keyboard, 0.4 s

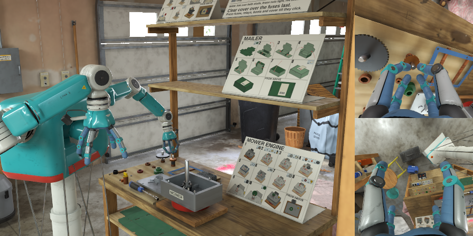R -220 307 981, 1 100 1, 32 -1 95, 126, tips 0 -73 123, 72 0 123, 0 72 123, -72 0 123. L -42 649 2059, 18 98 -11, 96 -15 23, 22, tips 0 18 124, 17 0 123, 0 -17 123, -17 0 123. Base. Camera 751, 0 21 98, 100 2 0

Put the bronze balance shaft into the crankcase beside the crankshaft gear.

L> d2 f10 q1
